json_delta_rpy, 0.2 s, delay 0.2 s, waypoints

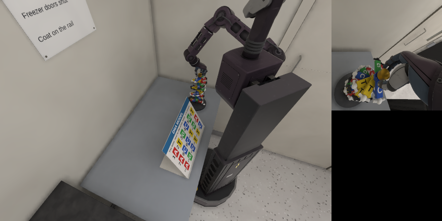R 424 -44 1067, -1 0 -100, -12 -99 0, 33, tips 12 16 104, 20 63 106, 5 62 105, -8 34 48, -18 34 44. Base. Camera -348 507 1752, 62 -22 -76, -38 -92 -5

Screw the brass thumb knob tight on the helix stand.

{"arm": {"position": {"x": -0.2, "y": -0.3, "z": -0.3}, "rotation": {"roll": 0.0, "pitch": -0.4, "yaw": 4.9}, "grip": 0.45, "thumb": {"thumb_x": -0.3, "thumb_y": -1.6, "thumb_z": 0.2}, "index": {"index_x": -0.7, "index_y": 2.0, "index_z": 0.3}, "middle": {"middle_x": 1.0, "middle_y": 1.4, "middle_z": 0.2}, "ring": {"ring_x": 0.0, "ring_y": -0.5, "ring_z": 5.3}, "little": {"little_x": 0.7, "little_y": -0.4, "little_z": 2.1}}}
